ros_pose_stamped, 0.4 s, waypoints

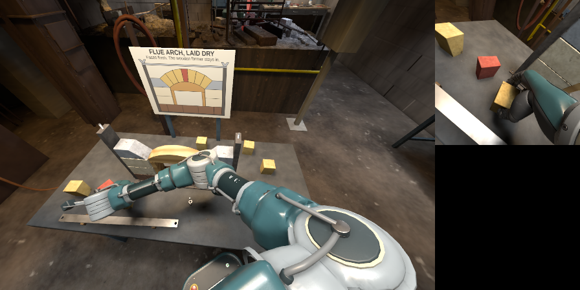R 534 201 57, 6 17 -98, 95 -31 0, 51, tips 15 13 124, 23 79 125, 6 79 125, -10 40 62, -21 40 56. Base. Camera 123 -38 683, 58 -32 -75, -48 -88 0
pose: {position: {x: 0.5344, y: 0.2013, z: 0.0574}, orientation: {x: -0.808, y: -0.583, z: -0.073, w: 0.052}}
gripper: {position: 0.0507}
thumb: {thumb_x: 0.0149, thumb_y: 0.0133, thumb_z: 0.1244}
index: {index_x: 0.0234, index_y: 0.0788, index_z: 0.1254}
middle: {middle_x: 0.0059, middle_y: 0.0791, middle_z: 0.1250}
ring: {ring_x: -0.0100, ring_y: 0.0403, ring_z: 0.0625}
little: {little_x: -0.0210, little_y: 0.0397, little_z: 0.0560}
base: {forward: 0.0000, left: 0.0000, turn_left: 0.000}

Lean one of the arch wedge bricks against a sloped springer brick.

pose: {position: {x: 0.5388, y: 0.2011, z: 0.1031}, orientation: {x: -0.819, y: -0.572, z: -0.044, w: 0.028}}
gripper: {position: 0.0357}
thumb: {thumb_x: 0.0180, thumb_y: 0.0540, thumb_z: 0.1133}
index: {index_x: 0.0223, index_y: 0.0578, index_z: 0.1214}
middle: {middle_x: 0.0054, middle_y: 0.0571, middle_z: 0.1190}
ring: {ring_x: -0.0100, ring_y: 0.0408, ring_z: 0.0583}
little: {little_x: -0.0212, little_y: 0.0403, little_z: 0.0531}
base: {forward: 0.0000, left: 0.0001, turn_left: 0.000}
